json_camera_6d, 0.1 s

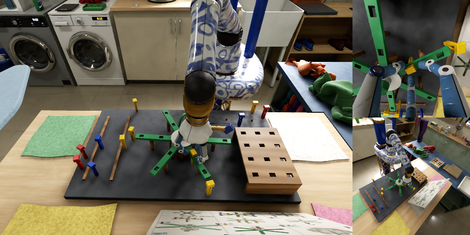R 55 108 635, 1 70 71, -55 60 -58, 34, tips 0 -24 147, 23 13 146, -21 12 147. Base. Camera 614, -1 -73 -69
{"arm": {"position": [0.055, 0.108, 0.635], "rotation": [0.835, 0.387, -0.391, -0.550, 0.597, -0.584], "gripper": 0.034, "thumb": [0.000, -0.024, 0.147], "index": [0.023, 0.013, 0.146], "middle": [-0.021, 0.012, 0.147]}, "base": [0.000, 0.000, 0.000]}

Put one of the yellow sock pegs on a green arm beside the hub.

{"arm": {"position": [0.053, 0.107, 0.631], "rotation": [0.840, 0.382, -0.385, -0.543, 0.600, -0.588], "gripper": 0.036, "thumb": [0.000, -0.024, 0.147], "index": [0.025, 0.014, 0.147], "middle": [-0.021, 0.012, 0.147]}, "base": [0.000, 0.000, 0.000]}
